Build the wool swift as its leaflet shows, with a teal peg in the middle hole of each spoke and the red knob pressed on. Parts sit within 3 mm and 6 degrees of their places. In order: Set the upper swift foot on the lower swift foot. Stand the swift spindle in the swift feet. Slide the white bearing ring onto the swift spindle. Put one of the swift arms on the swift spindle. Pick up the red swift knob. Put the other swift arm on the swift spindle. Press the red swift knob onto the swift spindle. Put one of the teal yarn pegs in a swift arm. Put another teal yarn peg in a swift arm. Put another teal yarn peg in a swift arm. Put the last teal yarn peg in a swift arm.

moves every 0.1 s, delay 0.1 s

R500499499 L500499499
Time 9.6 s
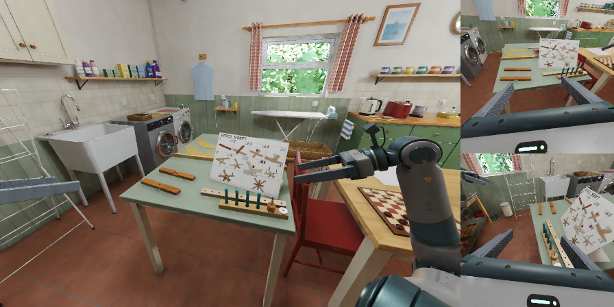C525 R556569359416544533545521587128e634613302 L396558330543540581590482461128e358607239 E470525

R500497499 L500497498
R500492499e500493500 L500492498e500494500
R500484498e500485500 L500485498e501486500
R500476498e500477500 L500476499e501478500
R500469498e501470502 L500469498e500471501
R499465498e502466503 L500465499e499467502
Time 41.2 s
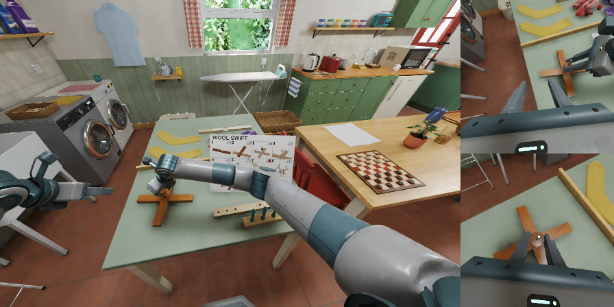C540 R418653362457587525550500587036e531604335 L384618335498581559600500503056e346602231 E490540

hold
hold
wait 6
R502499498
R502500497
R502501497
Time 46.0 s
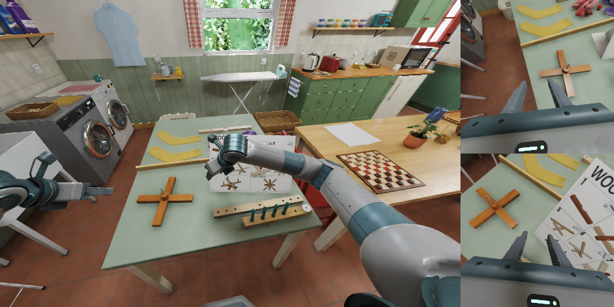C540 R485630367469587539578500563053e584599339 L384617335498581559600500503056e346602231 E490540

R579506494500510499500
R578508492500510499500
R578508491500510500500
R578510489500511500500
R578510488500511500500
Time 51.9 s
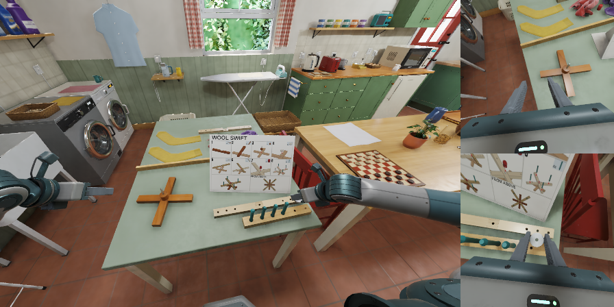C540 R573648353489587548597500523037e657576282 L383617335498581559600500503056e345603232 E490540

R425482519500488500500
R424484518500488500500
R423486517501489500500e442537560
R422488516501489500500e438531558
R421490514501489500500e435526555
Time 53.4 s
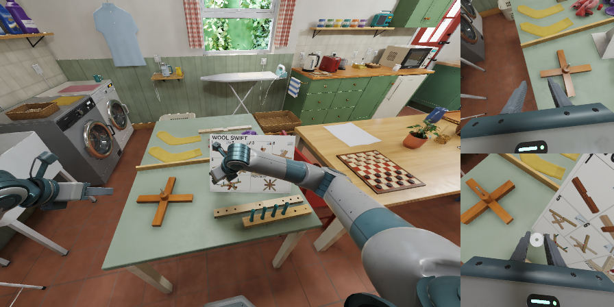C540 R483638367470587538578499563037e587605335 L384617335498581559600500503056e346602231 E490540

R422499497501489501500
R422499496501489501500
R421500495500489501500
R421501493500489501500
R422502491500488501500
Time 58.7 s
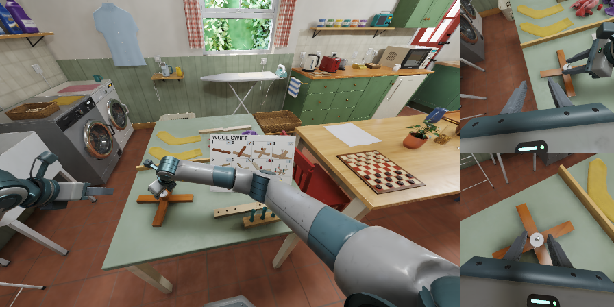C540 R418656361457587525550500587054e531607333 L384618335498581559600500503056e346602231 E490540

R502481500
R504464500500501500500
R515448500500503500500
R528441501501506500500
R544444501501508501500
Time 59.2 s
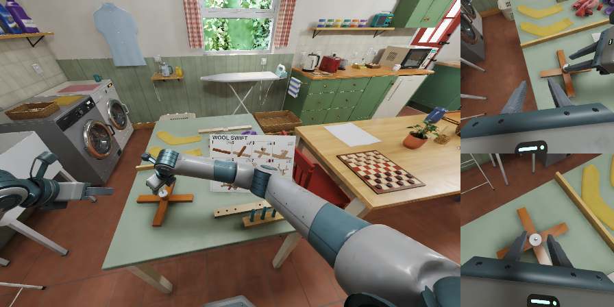C540 R421645361458587525551500586054e532603336 L384618335498581559600500503056e346602231 E490540

R556450502501509501500
R566459502501510501500
R572465503501510501500
R575471503501510501500
R577476503501510500500
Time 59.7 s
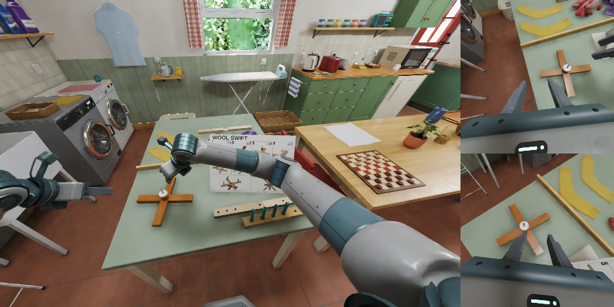C540 R442628363460586532561499579054e547598342 L384617335498581559600500503056e346602231 E490540

R578479502501510500500
R579482502501509500500
R580484503501509500500
R581486503501509500500
R581487502500510500500
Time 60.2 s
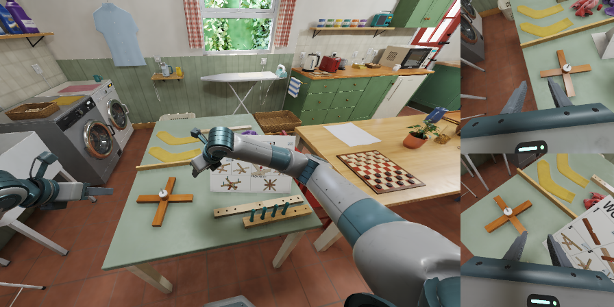C540 R472620364463585538571499571054e572597342 L384617335498581559600500503056e346602231 E490540

R581489502500510500500
R581490502501510501500
R581492502501509501500
R581492502501509501500
R581493502501509500500
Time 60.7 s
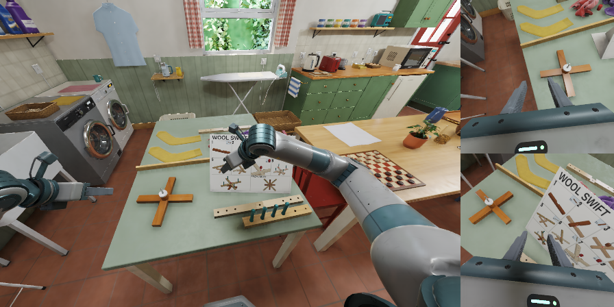C540 R502616366467584544579499561054e599595336 L384617335498581559600500503056e346602231 E490540

R581494502501510500500
R581495502501510500500
R580496502501510501500e571479450
R581497502501510501500
R581497502501510500500
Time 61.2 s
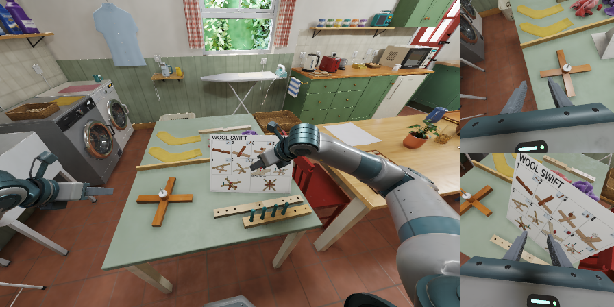C540 R533615367472583549586499551054e626590320 L383617335498581559600500503056e346602231 E490540

R581499502501510500500
R580500502501510500500
R577502502502511501500
R568504502502511501500
R555506501502510501500
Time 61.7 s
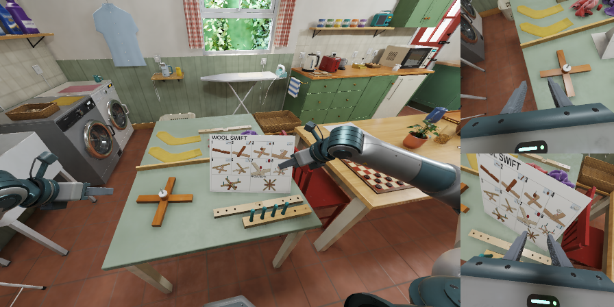C540 R563615368478582553592500538054e650578297 L383617335498581559600500503056e345603231 E490540

R536506501501507500500
hold
hold
hold
hold
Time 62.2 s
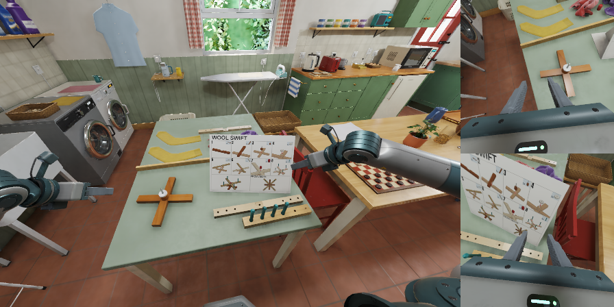C540 R574617369482581556595500531054e657570285 L383617335498581559600500503056e345603231 E490540

hold
hold
hold
R499499499
hold
R499499498
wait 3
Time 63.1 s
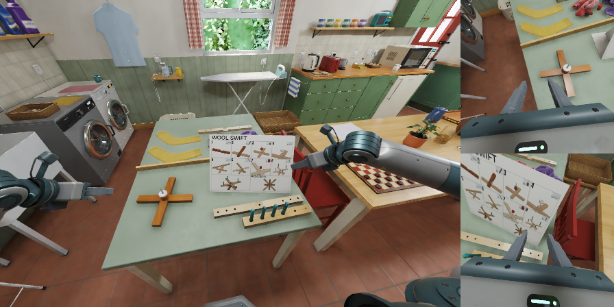C540 R574617369482581556595499531054e657571285 L383617335498581559600500503056e345603231 E490540

hold
B499502498
B497507494
B495512489
B494517485
R498498498 B492521481
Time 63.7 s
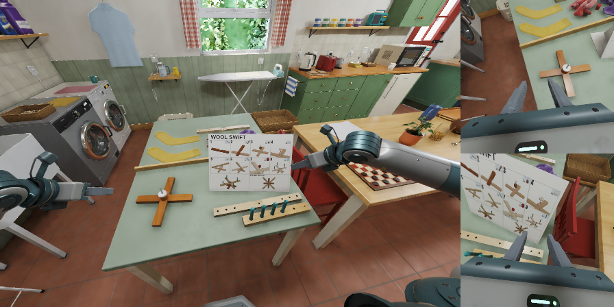C540 R574617369482581556595500531054e657570286 L383617335498581559600500503056e345602231 E490540

B490526476
B488531472
B486536468
B485540465
B484544461
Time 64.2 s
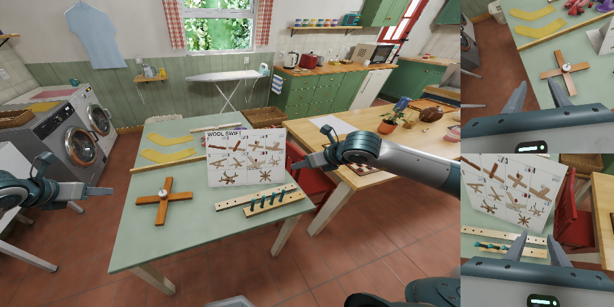C540 R574617369482581556595500531054e658570288 L383617335498581559600500503056e347602230 E490540

B483547457
B481551453
B480555451
B479558448
B478561446
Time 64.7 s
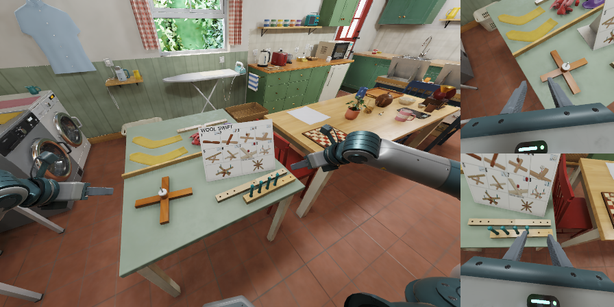C540 R574617369482581556595500531054e658571290 L383617335498581559600500503056e347603230 E490540

B478564443
B477566441
B477568439
B476570438
B475571437
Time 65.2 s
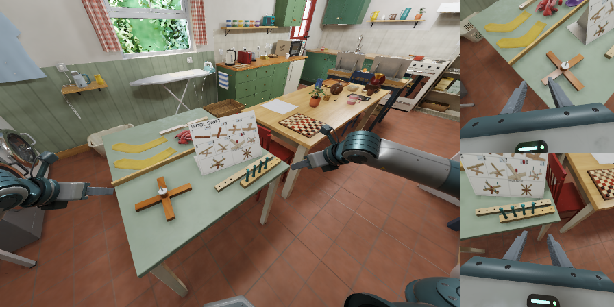C540 R574617369482581556595500531054e658571291 L383617335498581559600500503056e348603230 E490540

B475571436
B475572435
B475573435
B475573435
B475572435
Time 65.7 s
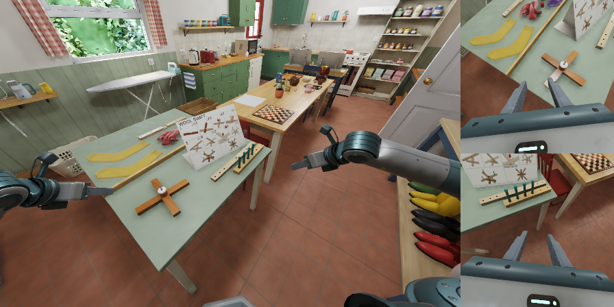C540 R574617369482581556595500531054e658571291 L383617335498581559600500503056e348603230 E490540

B476571436
B476570438
B476569439
B476567440
B477565442
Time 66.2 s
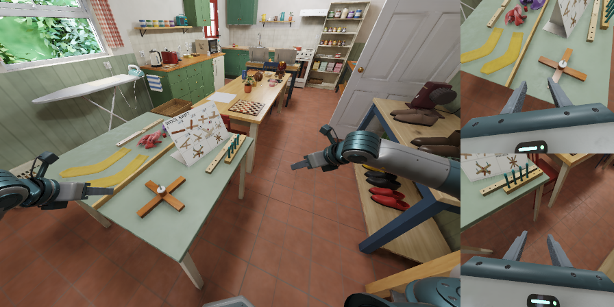C540 R574617369482581556595500531054e659571291 L383617335498581559600500503056e348603230 E490540

B478562445
B479559447
B480556450
B481553452
B483549456
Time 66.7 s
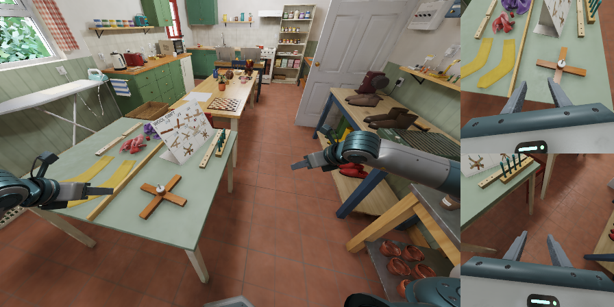C540 R574617369482581556595500531054e658571290 L383618335498581559600500503056e348603231 E490540

B484545459
B485541463
B486537467
B487532471
B489528474
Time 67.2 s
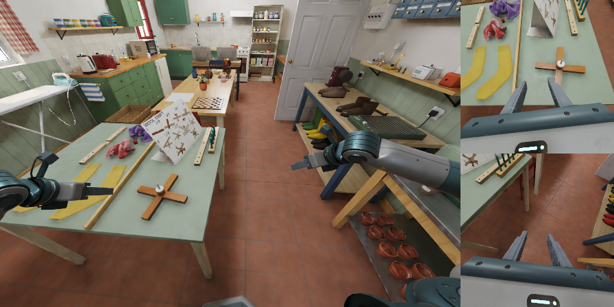C540 R574617369482581556595499531054e658571288 L383618335498581559600500503056e347603231 E490540

B491523479
B493518483
B495513488
B497509492
hold
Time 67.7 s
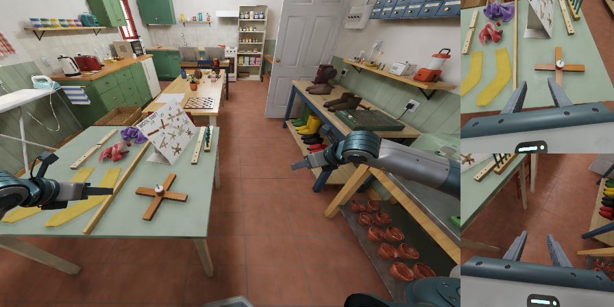C540 R574617369482581556595499531054e658571286 L383618335498581559600500503056e346603232 E490540

B500504498
B501508497
B503516493
B505523491
B507530488
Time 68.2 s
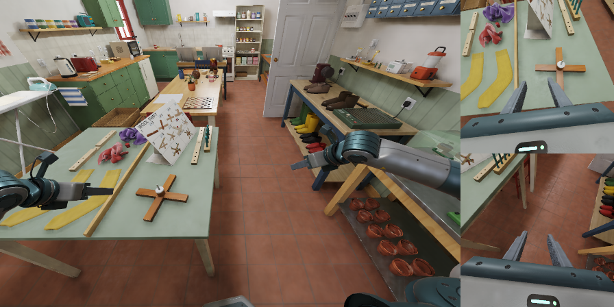C540 R574617369482581556595500531054e657571286 L383617335498581559600500503056e345603231 E490540

B508535486
B510541483
B511547481
B513552478
B514557476
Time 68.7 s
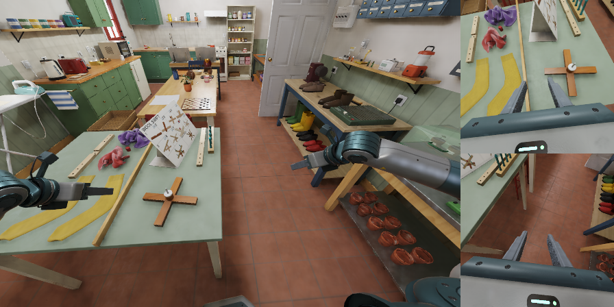C540 R574617369482581556595500531054e659571286 L383617335498581559600500503056e347603230 E490540

B515561475
B515564474
B516567473
B517570471
B518571470
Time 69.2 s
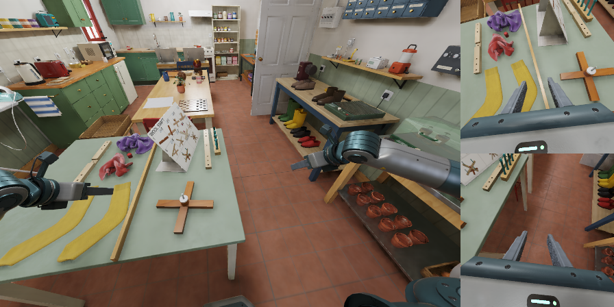C540 R574617369482581556595500531054e660571287 L383617335498581559600500503056e349603230 E490540

B518572470
B518573470
B517572470
B517571471
B517569472
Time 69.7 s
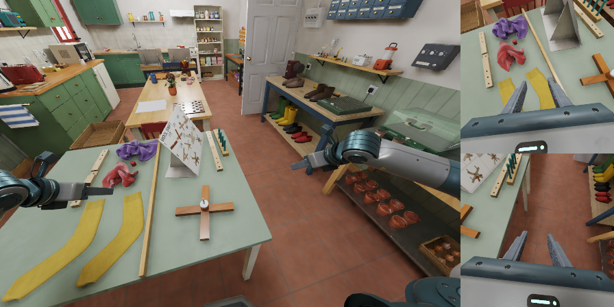C540 R574617369482581556595499531054e660571287 L384618335498581559600500503056e349603230 E490540

B517567472
B516564473
B515561475
B513557477
B512552479
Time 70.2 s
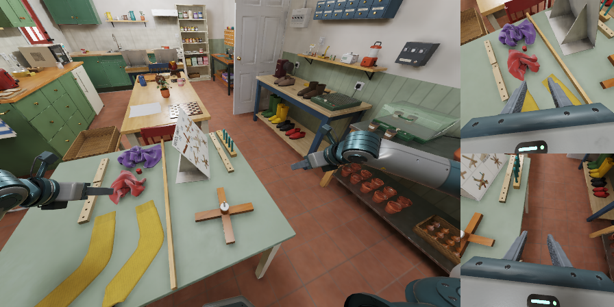C540 R574617369482581556595499531054e660571286 L384618335498581559600500503056e349603230 E490540

B511547481
B510541483
B508535485
B506529488
B505522491
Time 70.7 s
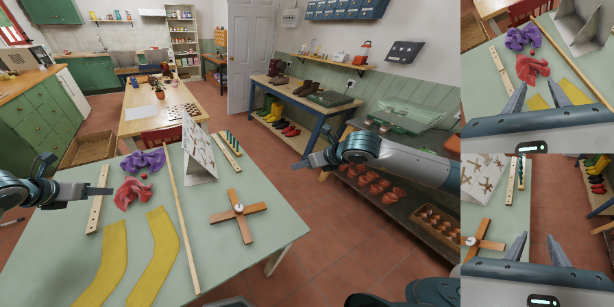C540 R574617369482581556595499531054e659571286 L384618335498581559600500503056e348602231 E490540

B504515493
B502509496
hold
hold
hold
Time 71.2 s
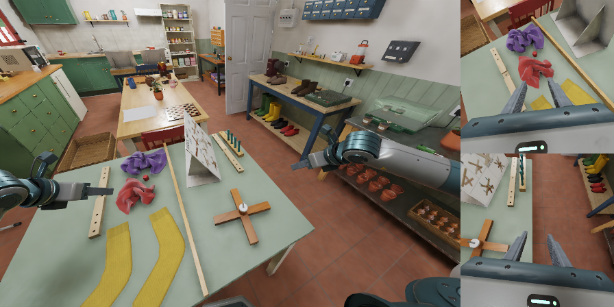C540 R574617369482581556595499531054e657570285 L384618335498581559600500503056e346603231 E490540

hold
hold
hold
hold
hold
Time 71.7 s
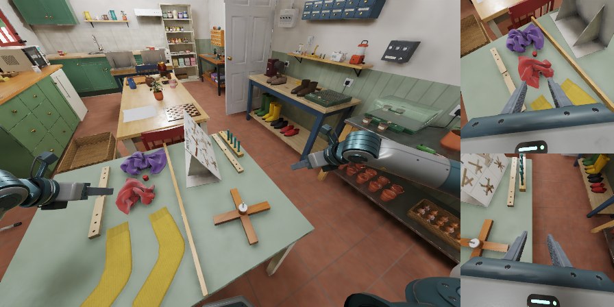C540 R574617369482581556595499531054e657571285 L383617335498581559600500503056e345603231 E490540

L489508505499496500500
L477518512498492500500
L464530520497488499500
L456538524497486499500
L452542527497485499500
L450544527498485500500
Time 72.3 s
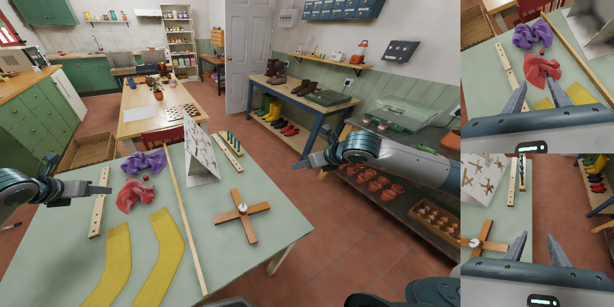C540 R574617369482581556595500531054e657571285 L375625340493582556599499513056e347605233 E490540

L449546528498486500500
L450547528498486500500
L451548527497486500500
L454547525497486500500
L462543520498487501500
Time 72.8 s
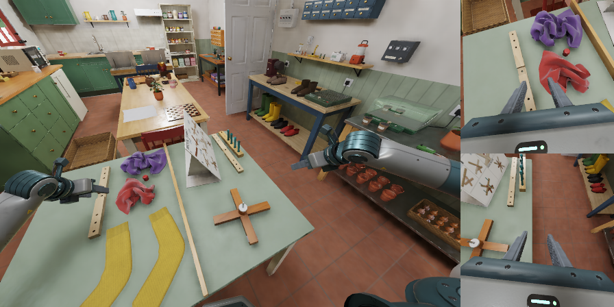C540 R574617369482581556595499531054e657571285 L355643351484585551595499532056e352612238 E490540

L471537514498489501500
L482525508
hold
hold
hold
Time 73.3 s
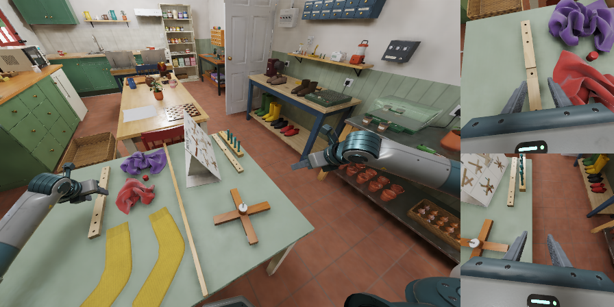C540 R574617369482581556595499531054e657570285 L344656357478586546590500543056e356616243 E490540

hold
L490503500501499500500
L482507500501498500500
L482516500
L489524499
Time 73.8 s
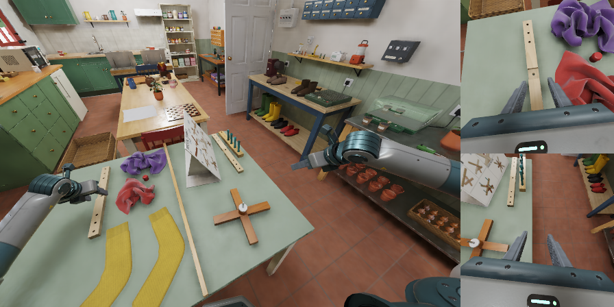C540 R574617369482581556595500531054e657570285 L342657357477586546590500545056e356616243 E490540

L495528500
L499526499
L500518499
L500510499
hold
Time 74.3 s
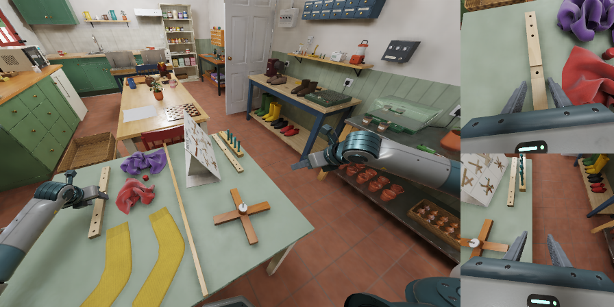C540 R574617369482581556595500531054e657570285 L339667358477586546589500545056e357619242 E490540

L500500499500500500460
L501499499500500500460
L501499499500500500460
L500499499501500500490
L500499499501500500490
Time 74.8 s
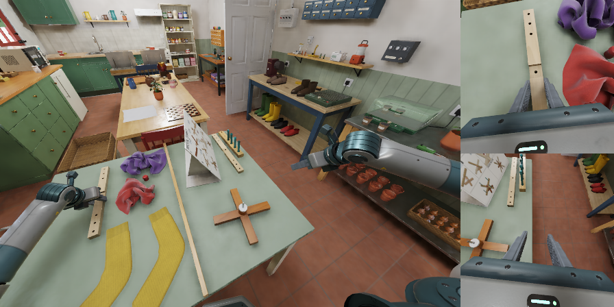C540 R574617369482581556595499531054e657570285 L339668357477586546589500545036e358619242 E490540

L500499499500500500490
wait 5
L501482499500501500500
L502464499
L503443500501504500500e488481506
L505431499501506500500e485476507
L511425499501510500500e484473508
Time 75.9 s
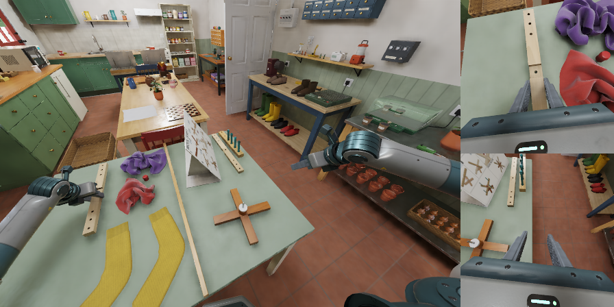C540 R574617369482581556595499531054e657570285 L340658357478586546590500543036e356617242 E490540

L517423499500512500500
L524424499500514500500
L530426498500516500500
L537430498501519500500
L544433497501521500500
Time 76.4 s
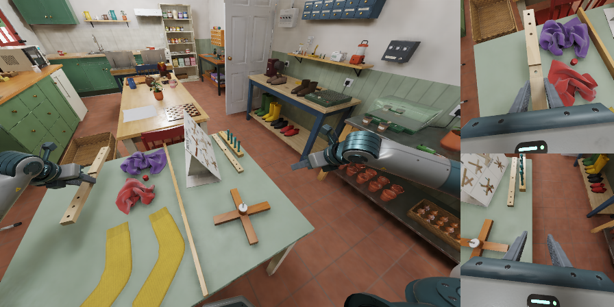C540 R574617369482581556595499531054e657570285 L347629357486586549596500528036e350606246 E490540

L552438497501523500500
L558443497501524500500
L563450497500525500500e504488529
L567455497500526500500e506489532
L570461496500527500500e503483529
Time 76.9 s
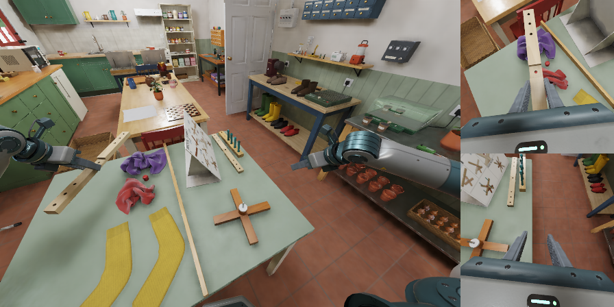C540 R574617369482581556595499531054e657571285 L368607357501586551600500497036e347597253 E490540

L571467496501527499500e504483528
L573473495501527499500e503481526
L573478495501527499500e505482527
L574482494501527499500
L574486494500527499500
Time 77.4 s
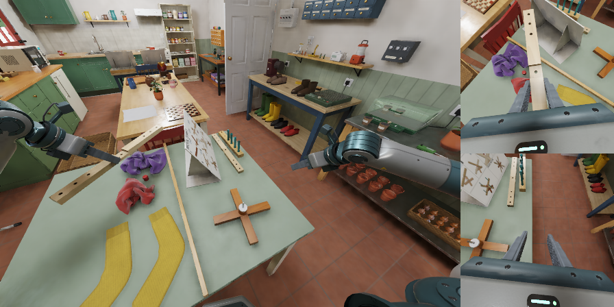C540 R574617369482581556595499531054e657570285 L395596356519586548593501463036e349591264 E490540

L575490494500527499500e517493536
L575493494500527500500e517492535
L574496494501527500500e519493535
L574499493501527499500e525500537
L573502493501527499500
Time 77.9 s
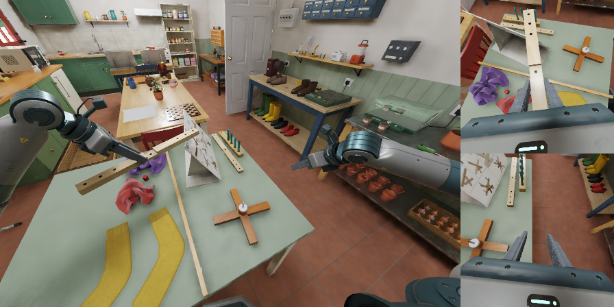C540 R574617369482581556595499531054e657570285 L423593354534586538574501432036e354587277 E490540

L573505493500527499500
L572508493500527499500
L572510492500527499500
L571512492501527499500
L570515492501526499500
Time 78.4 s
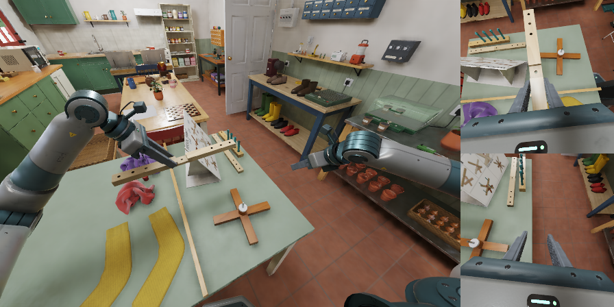C540 R574617369482581556595499531054e657570285 L451596352546586523544500410036e367589292 E490540

L569519492501526500500
L568522492500526500500
L567525492500526500500
L565529492500526499500e551518524
L563533492501526499500e552520520
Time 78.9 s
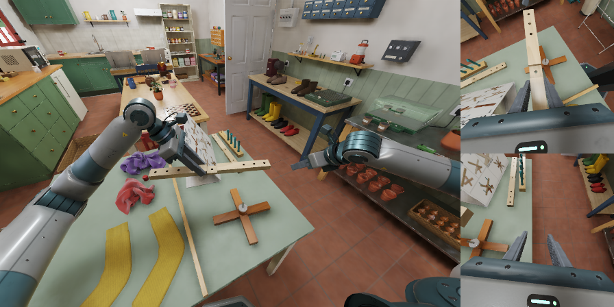C540 R574617369482581556595500531054e657570285 L478605349550586505510500401036e384594305 E490540

L561537492501526499500
L558542493501526499500
L554548493500526499500
L547555493500525499500
L540558494501523500500
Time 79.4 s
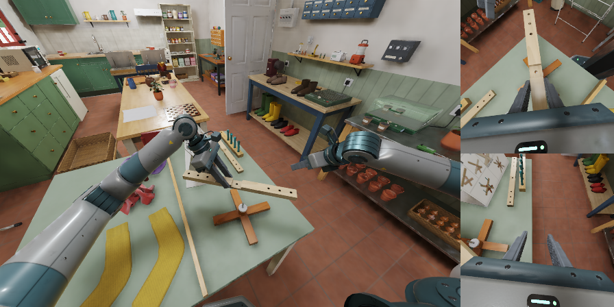C540 R574617368482581556595500531054e657570285 L501621347549586487475500403036e404601312 E490540

L528556495501519500500
L517549496501515500500
L508533497
L503517498
hold
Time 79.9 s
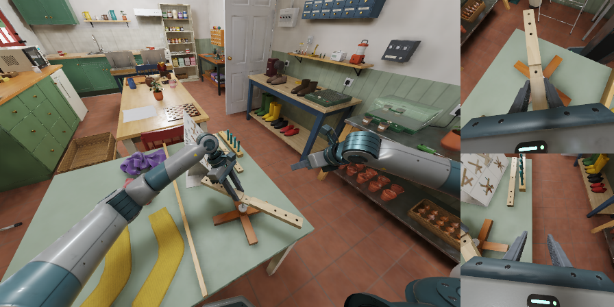C540 R574617368482581556595500531054e656571285 L510640346545586476454500411036e415608312 E490540

hold
hold
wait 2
L499499499500500499500
hold
hold
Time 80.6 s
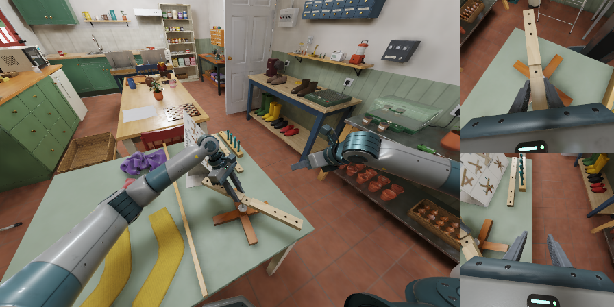C540 R574617368482581556595500531054e657571285 L510642346545586477453500412036e415608312 E490540

hold
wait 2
L492497498
L486497498499499500500
L486497498
hold
